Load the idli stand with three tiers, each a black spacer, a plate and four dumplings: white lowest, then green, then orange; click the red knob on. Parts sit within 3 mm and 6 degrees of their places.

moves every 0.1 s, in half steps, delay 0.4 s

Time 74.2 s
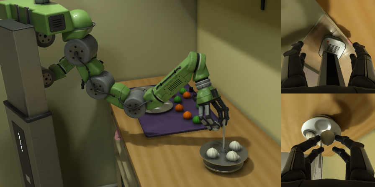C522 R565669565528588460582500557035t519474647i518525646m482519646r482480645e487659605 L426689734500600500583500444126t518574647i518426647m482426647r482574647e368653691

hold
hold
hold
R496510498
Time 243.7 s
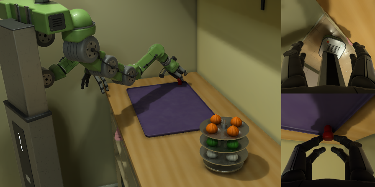C522 R549688761556573538444500583023t518481646i518520646m482514645r482486644e471650673 L426689735500600500583500444126t518574647i518426647m482426647r482574647e368654691

R503428455500502500500
R504434434500506500500
R508446413500510500500
R510458399500516500500i500486495m500499500
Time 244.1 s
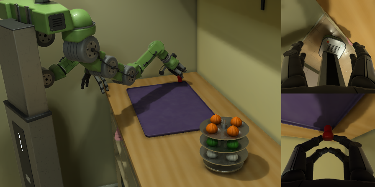C522 R549682760556573538444500583022t518481647i518519646m482507642r482493642e471650673 L426689735500600500583500444126t518574647i518426647m482426647r482574647e368654691

R511466391500518500500
R510474388499520502500t500510496r500501500
R511478386497520501500i500487496m500499500r500499500
R511480386497520501500t500509496
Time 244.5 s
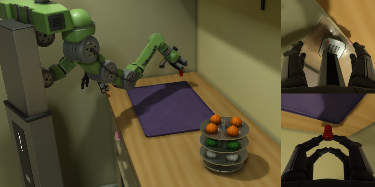C522 R550669746558573536447500585022t518481647i518519646m482507642r482493642e471654668 L425689735500600500583500444126t518574647i518426647m482426647r482574647e368654691

R511480386498520499500
R511482386500520500500
R511482386500520500500t500510496i500485494m500498499r500503499
R511480386497522501500t500511496i500484494
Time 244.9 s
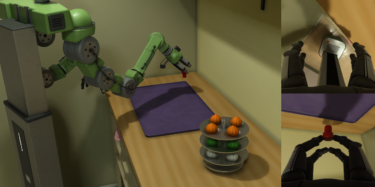C522 R553664723562573528459500591022t518481647i518520646m482507643r482493643e471660659 L426689735500600500583500444126t518574647i518426647m482426647r482574647e368654691

R511480386497522501500
R509480385499520502500
R509482385500520500500
R511482386498520499500
